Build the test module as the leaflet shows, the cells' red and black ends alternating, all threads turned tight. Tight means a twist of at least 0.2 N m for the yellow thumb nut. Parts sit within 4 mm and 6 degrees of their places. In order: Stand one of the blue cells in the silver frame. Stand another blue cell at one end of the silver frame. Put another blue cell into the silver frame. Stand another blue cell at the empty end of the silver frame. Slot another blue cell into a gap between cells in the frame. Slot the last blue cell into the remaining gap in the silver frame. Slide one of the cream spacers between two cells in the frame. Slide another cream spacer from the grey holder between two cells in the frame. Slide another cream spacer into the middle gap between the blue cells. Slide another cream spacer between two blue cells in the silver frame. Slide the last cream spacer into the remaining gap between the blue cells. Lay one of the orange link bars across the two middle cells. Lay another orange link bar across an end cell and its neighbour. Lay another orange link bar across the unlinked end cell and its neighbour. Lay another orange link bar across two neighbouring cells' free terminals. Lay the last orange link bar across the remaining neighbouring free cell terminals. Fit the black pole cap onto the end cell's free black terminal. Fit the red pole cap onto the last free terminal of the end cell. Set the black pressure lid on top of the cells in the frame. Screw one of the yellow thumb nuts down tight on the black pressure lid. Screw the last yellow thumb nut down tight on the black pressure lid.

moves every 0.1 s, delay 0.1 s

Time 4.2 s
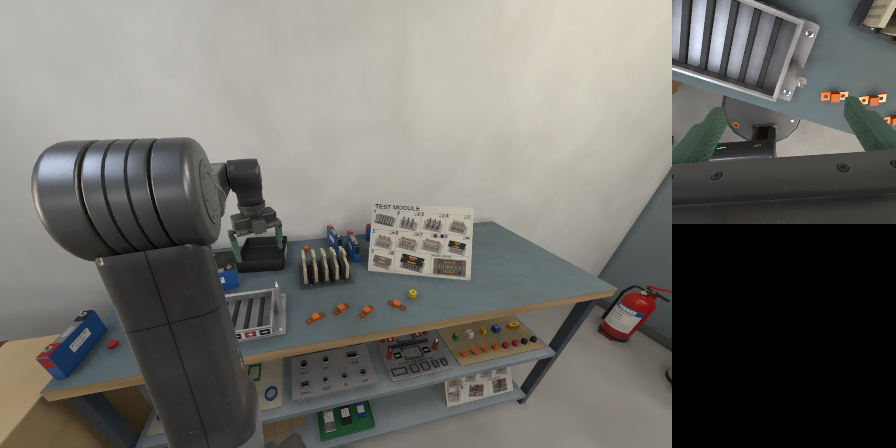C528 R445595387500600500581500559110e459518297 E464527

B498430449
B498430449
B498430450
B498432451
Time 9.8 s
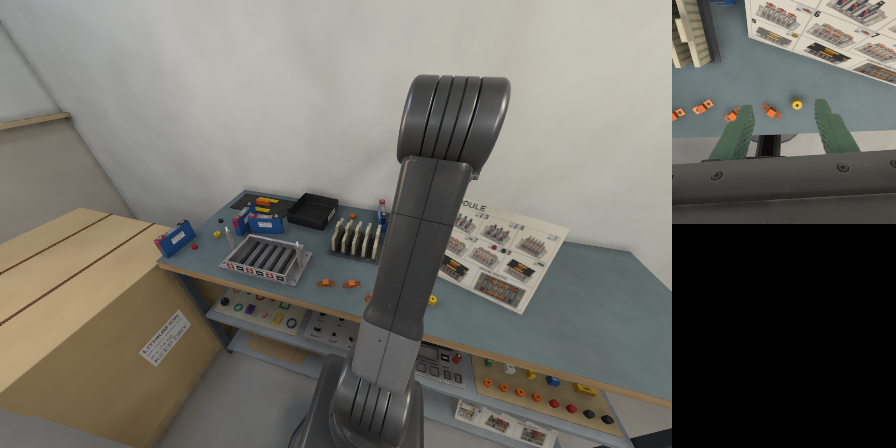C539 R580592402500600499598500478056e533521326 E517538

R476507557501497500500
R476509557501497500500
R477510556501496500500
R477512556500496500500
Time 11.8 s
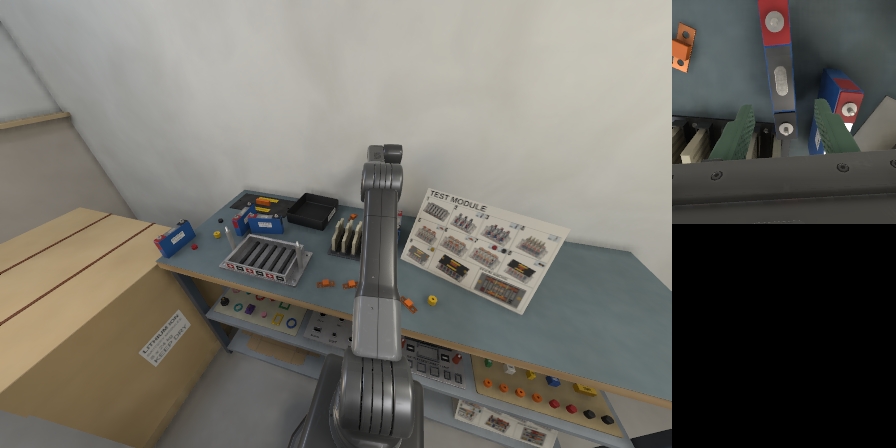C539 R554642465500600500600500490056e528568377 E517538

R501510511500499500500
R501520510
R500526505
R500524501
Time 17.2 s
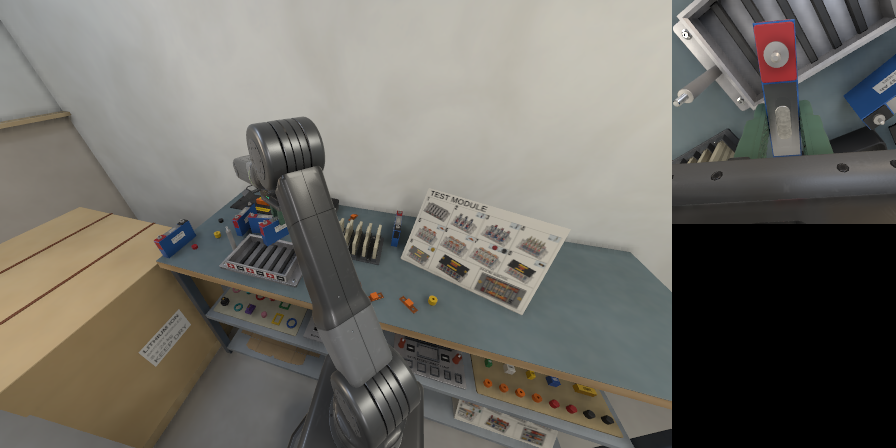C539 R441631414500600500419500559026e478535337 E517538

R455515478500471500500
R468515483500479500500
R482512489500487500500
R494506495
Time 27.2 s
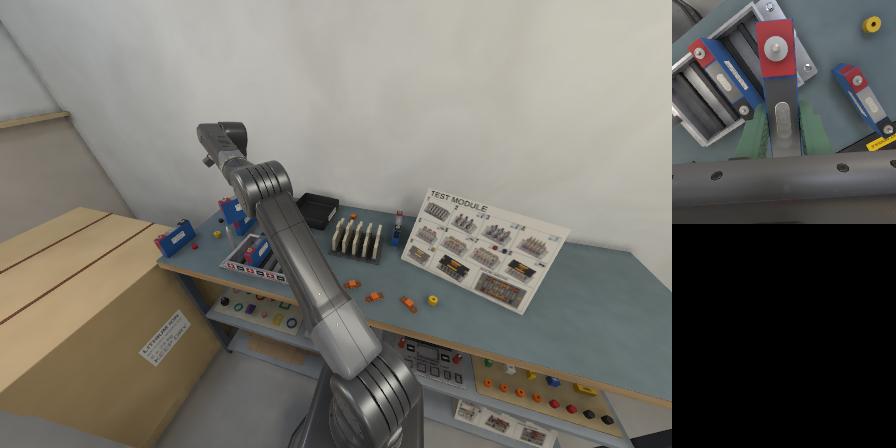C539 R409614423490599486420501560026e462556350 E517538

R489526466500468500500
R493541477500477500500
R497547487500488500500
R501539494499496500500
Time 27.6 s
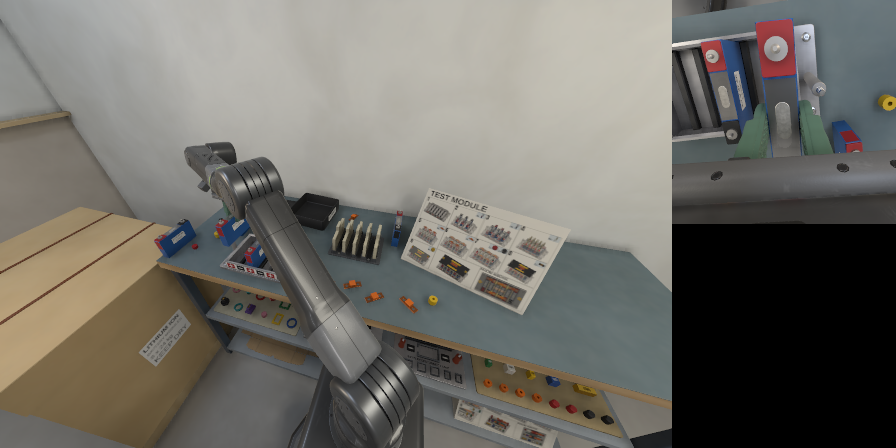C539 R406631413495599484404500529026e459555346 E517538

R502526497
R502511499500500500500
R501501499
hold
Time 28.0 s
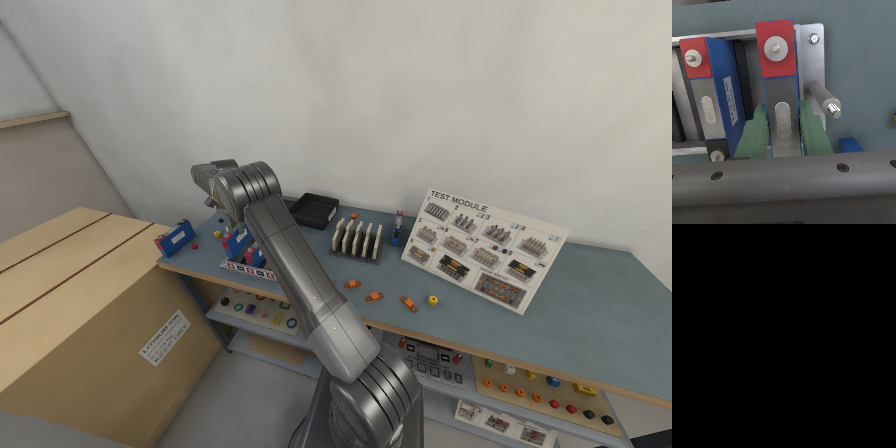C539 R406640413496599483404501528026e458557347 E517538

hold
R500500499
R500504498
R501506498
R501506499
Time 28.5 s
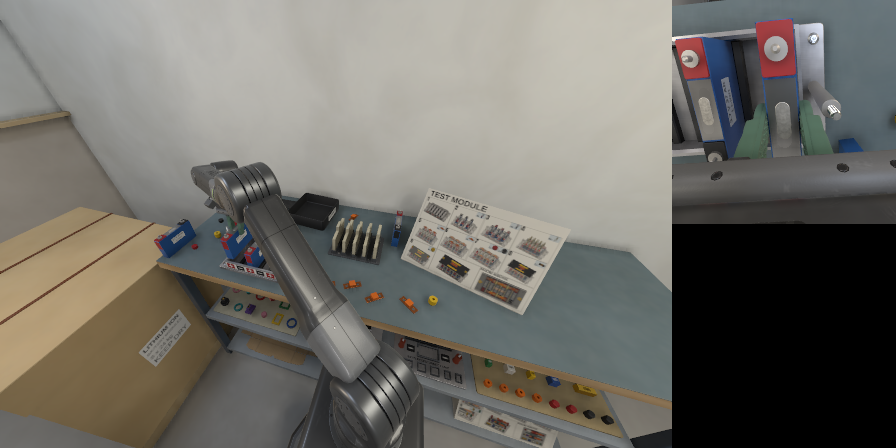C539 R406642413496599483404501528026e457557347 E517538

R501506499
R501508499
R501511499
R501513498
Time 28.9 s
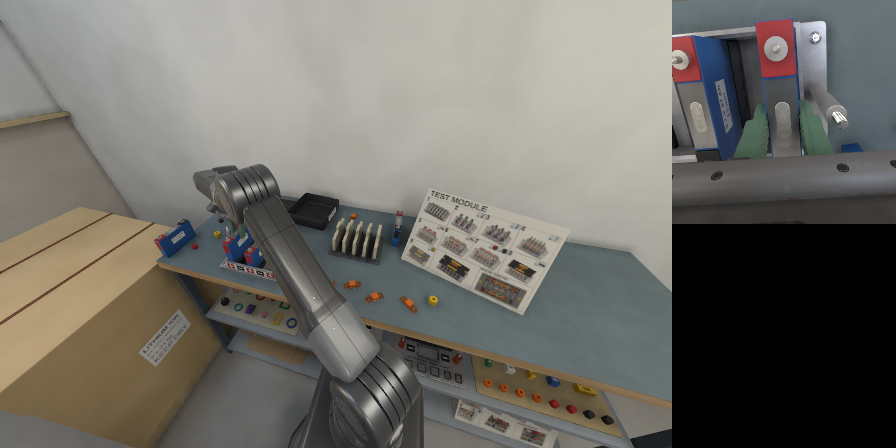C539 R406646413496599483404501528026e456559348 E517538

R501511498
R501507499
R501503499
hold
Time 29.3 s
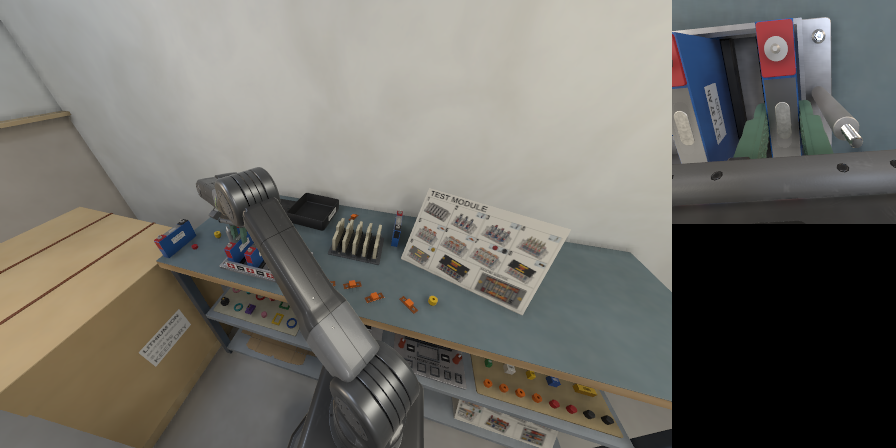C539 R406652413496598483404501528026e456561349 E517538

hold
R501497499
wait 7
R501499498500500500510
R501499498500500500506
hold
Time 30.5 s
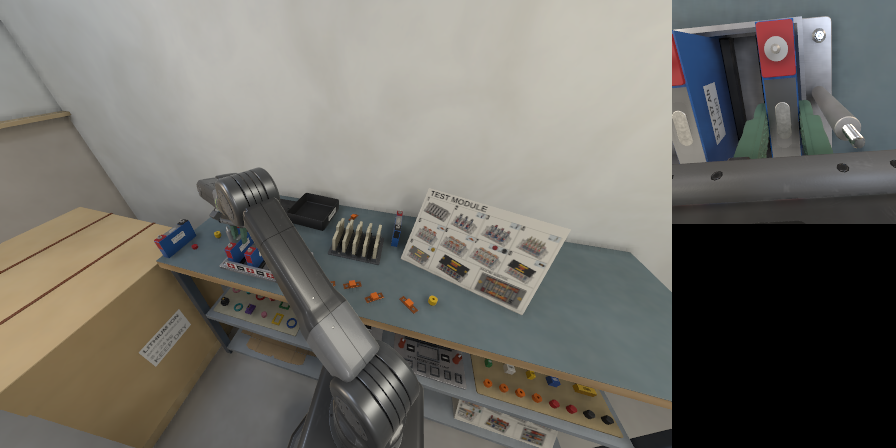C539 R406652413496598483404500528032e455561349 E517538

hold
R500498499
R500495499
R501492498
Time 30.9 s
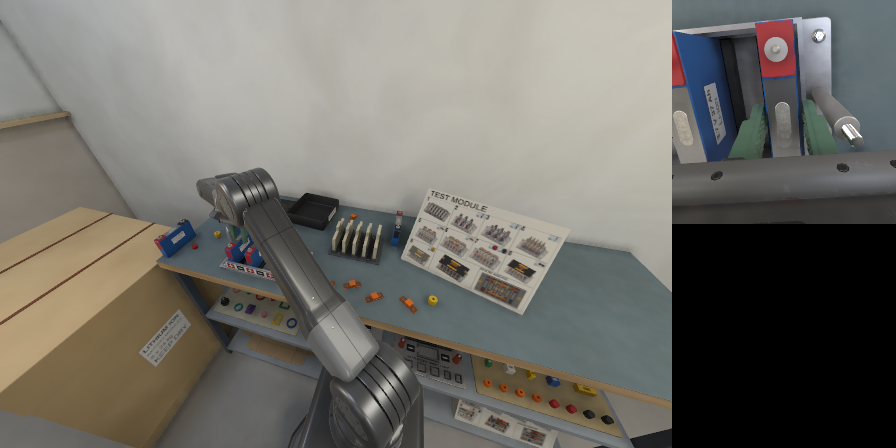C539 R405651413496598483404501528032e455561349 E517538

R501489498
R501488499
R500487499
R501486499
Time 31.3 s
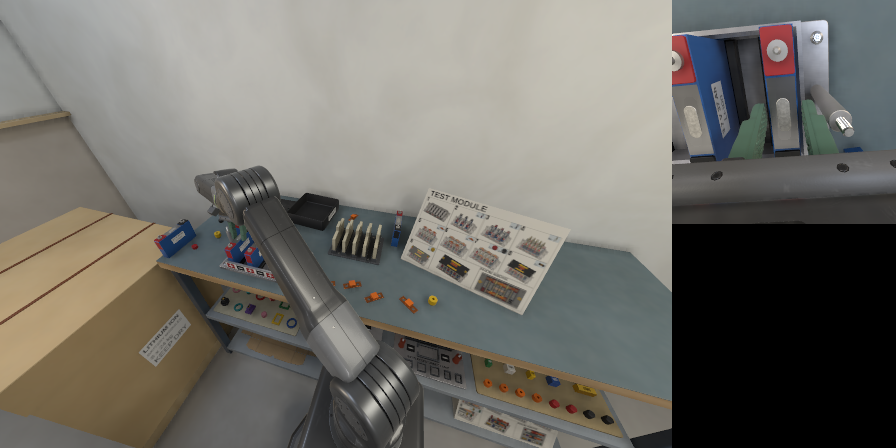C539 R405646413496598483404501528032e456559348 E517538

R503487499
R506488500501501501500
R509490500501503501500
R511492501500503501500
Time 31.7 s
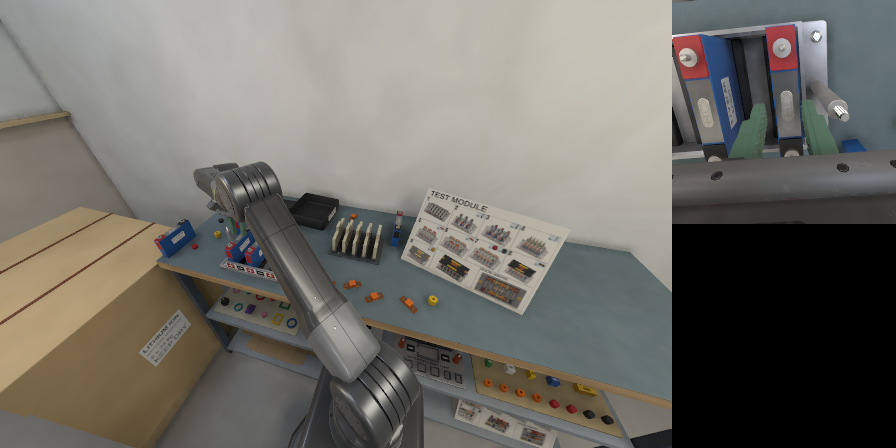C539 R408642413495599484405500530032e458556347 E517538

R511492501500503501500
R512492501500504501540
R515490502500505501540
R520487504501506501540
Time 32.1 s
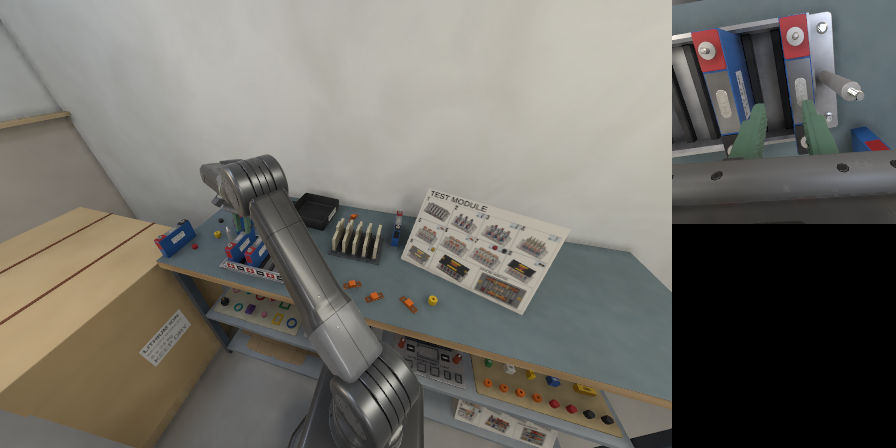C539 R413638415492598484407498535032e463552347 E517538

R530482505501510501540
R540477508501515501540
R549475511501520501525
R553475514502524500500
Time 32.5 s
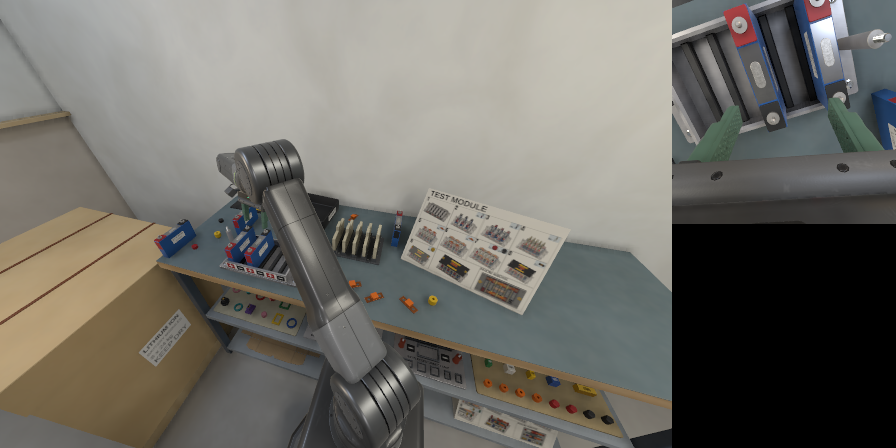C539 R429630419487598488416496555087e474543345 E517538

R555478516502529499500
R556481518501533497500
R558484518500535496500
R559487517500536497500
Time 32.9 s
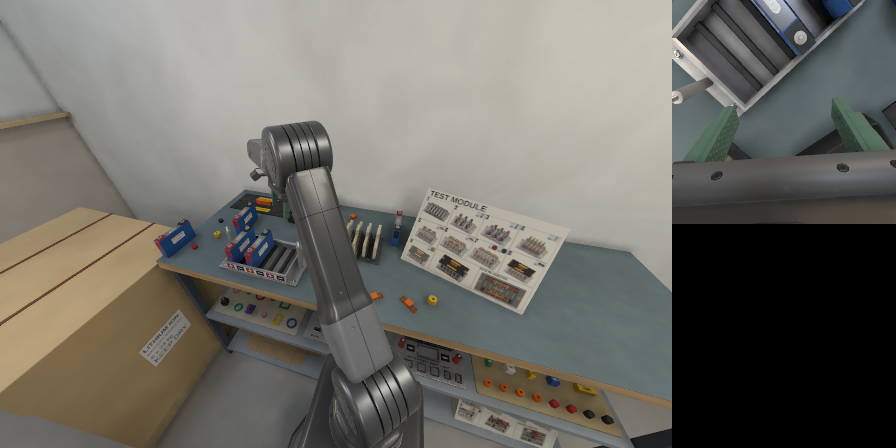C539 R453622427487599496451497587087e486535344 E517538

R560489517500536497500
R560490516499536497500
R559491516498536498500
R559492516498536498500
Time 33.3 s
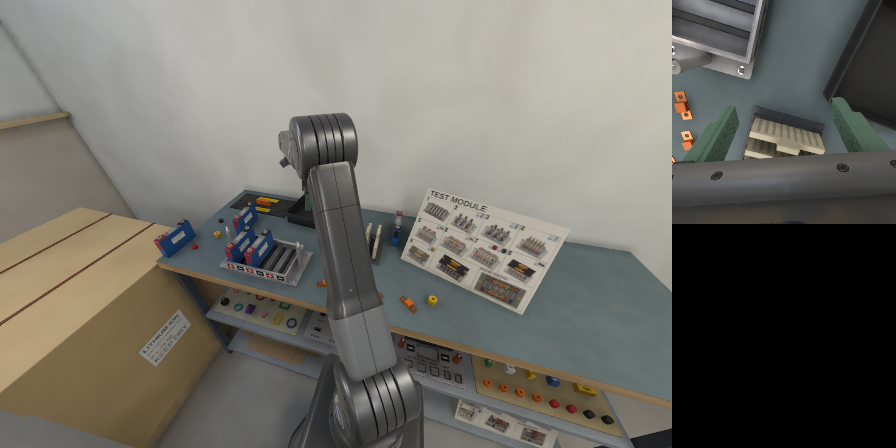C539 R479617435490599501504500600087e497533345 E517538

R560493515497537498500
R560494514497537499500
R560494514497537500500
R559495514496537500500
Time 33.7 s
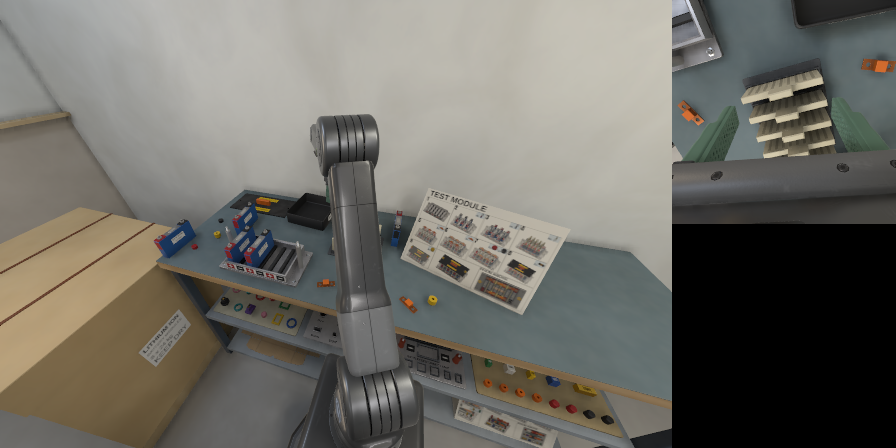C539 R505615442492600501557504582087e507535350 E517538

R558496514496536501500
R557496513496536502500
R556496512496537503500
R555496513496537504500
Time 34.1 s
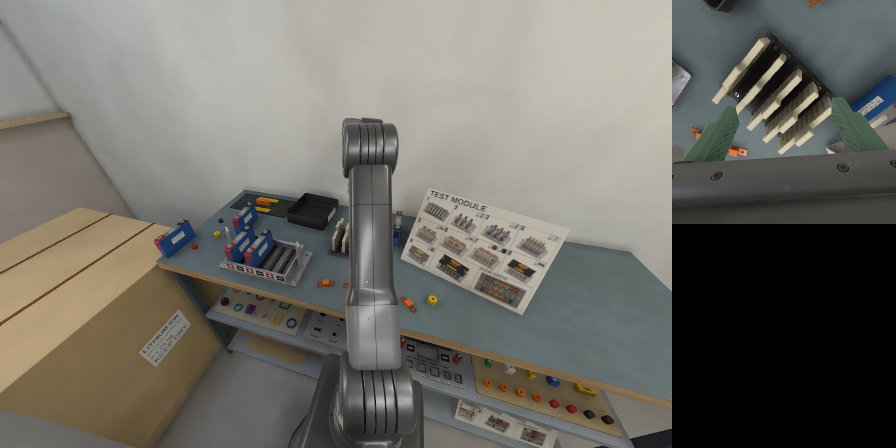C539 R529613448489599500592510539087e518541358 E517538

R554497513497536505500
R554498513498536506500
R554498513498537506500
R554498514499537506500
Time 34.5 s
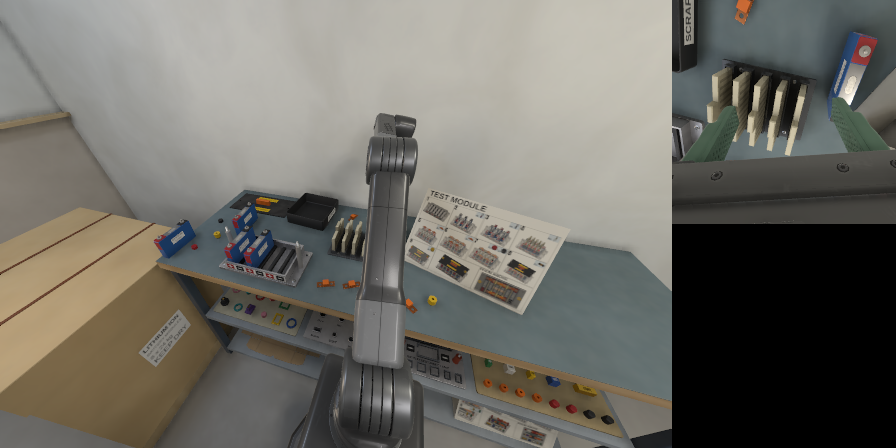C539 R553613455481598504597519484087e532551365 E517538

R553500514500536507500
R553503514501536507500
R552507514502534506500
R550511513502533506500
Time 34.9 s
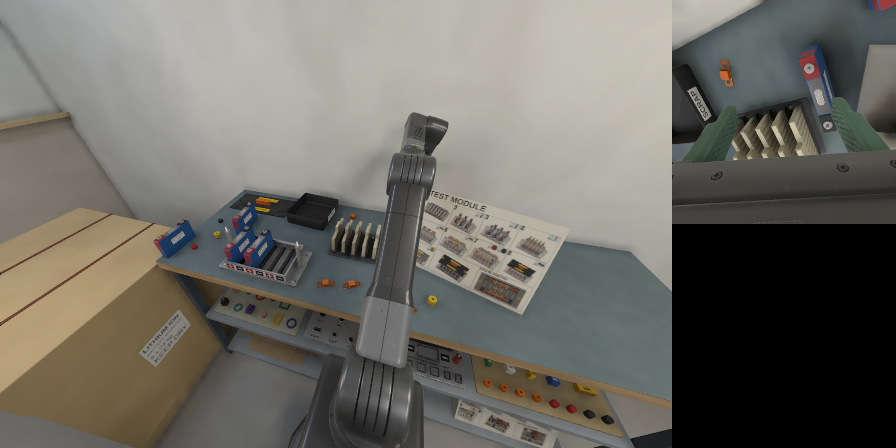C539 R576614462477596516573528438087e546562370 E517538

R549518508502533505500
R548524501500534504500
R545527494498534504500
R542529489497533504500
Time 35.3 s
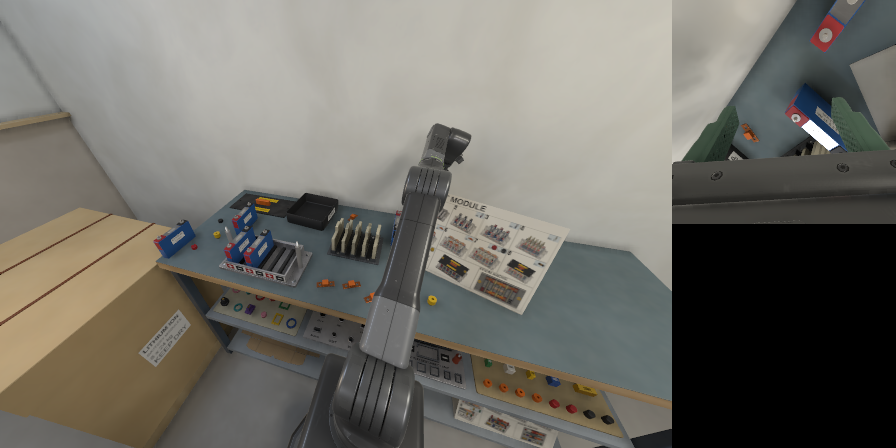C539 R597624463481594526531531410087e556569370 E517538

R539530485497532504500
R535528483497530504500
R526522486497524503500
R517515490497516502500
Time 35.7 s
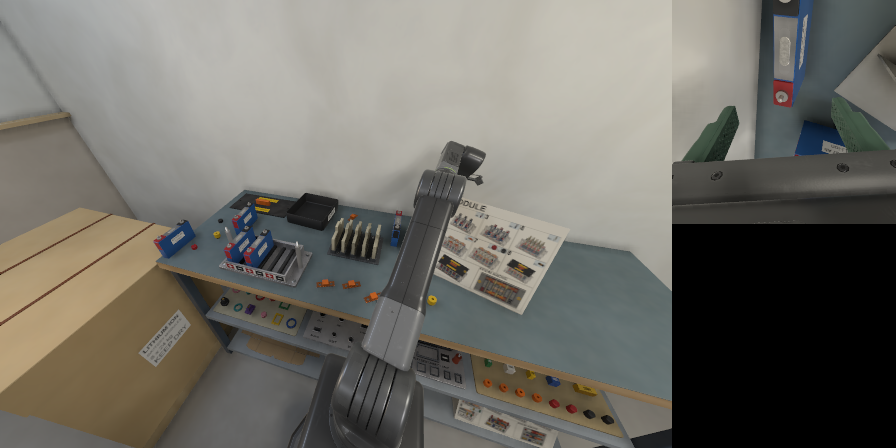C539 R612636457487595529488527405087e562570367 E517538

R508508494499508501500
hold
hold
hold
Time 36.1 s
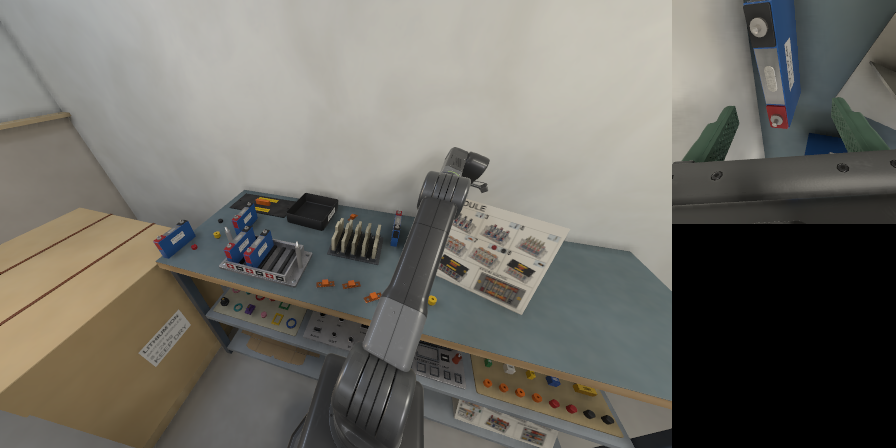C539 R615638456488595529481526405087e563570367 E517538

hold
hold
R497499500
hold
hold
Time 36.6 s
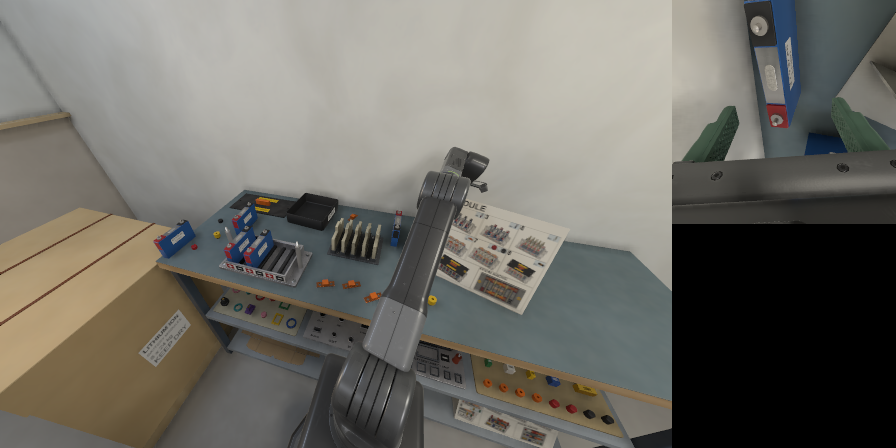C539 R614639456488595529481526405087e563570367 E517538

hold
R504505499500499500500
R508512499500498500500
R508522499500498500500
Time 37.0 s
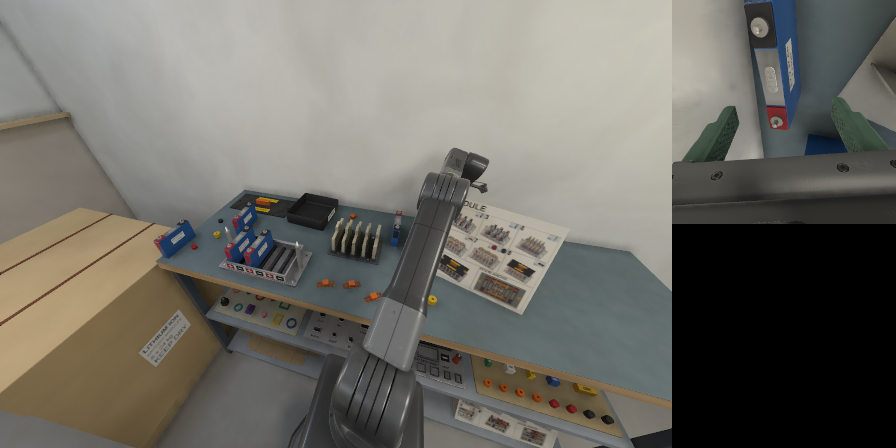C539 R616641456488595528482526405087e565573368 E517538

R503527499
R500524499500499500500
R499517499
R499509499
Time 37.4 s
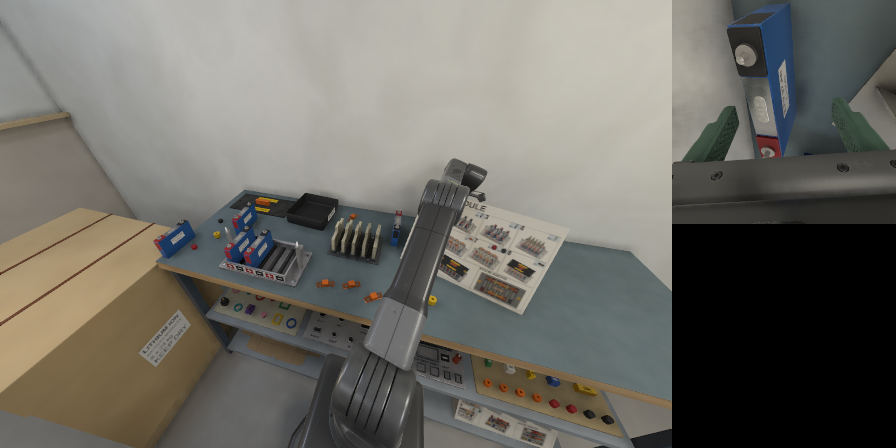C539 R617652456487595528484526405087e566577369 E517538

R499502499
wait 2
R499499499500500500460
R499499499500500500460
R499499499500500499460
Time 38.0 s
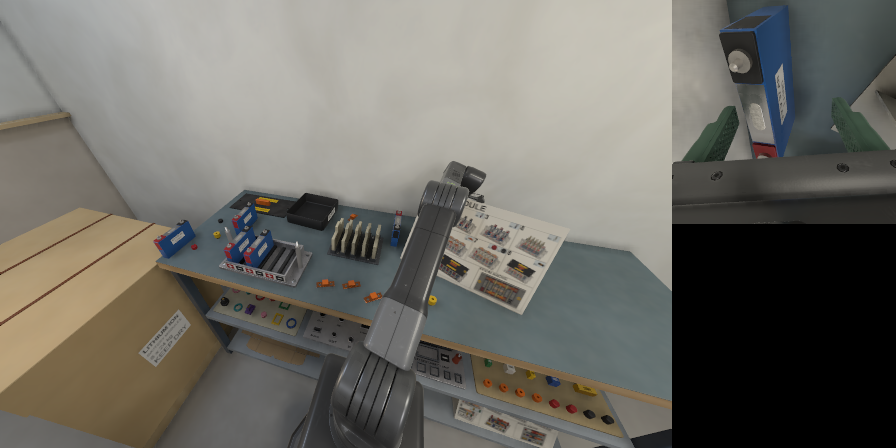C539 R617652456487595528484526405087e566578369 E517538

R499499499500500499460
R499500499500500500460
R499499500500500500465
hold
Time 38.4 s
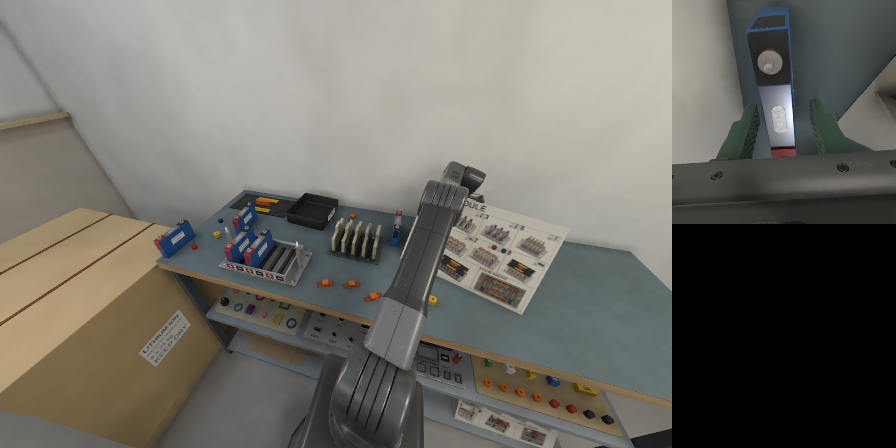C539 R617652456487595528484526405047e566578369 E517538

hold
hold
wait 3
R499483499
R499467499
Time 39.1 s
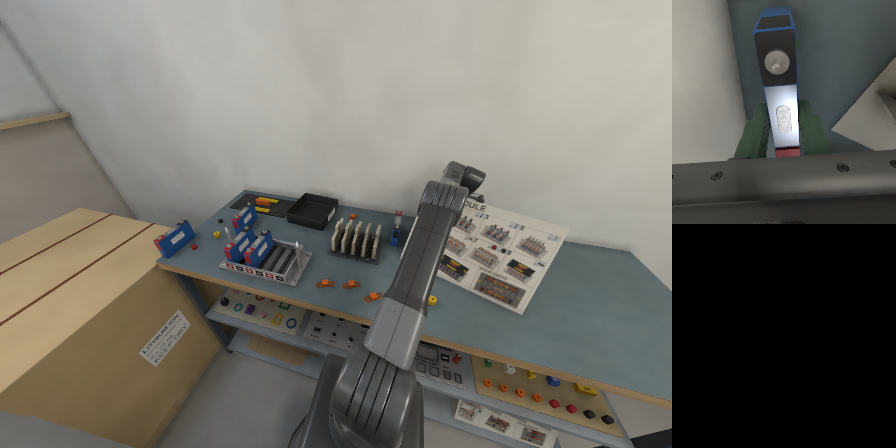C539 R617652456487595528484525405026e566577369 E517538

R499450499
R497442498
R490443501501499500500
R479448505501497500500
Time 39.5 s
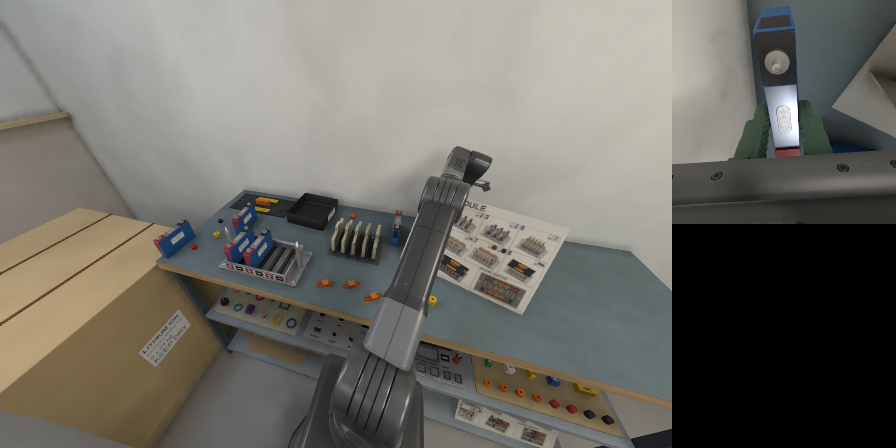C539 R616632456487595527484525405026e564572367 E517538

R463458510500495500500
R449465512499493500500
R441472513499491500500
R439478512499491500500
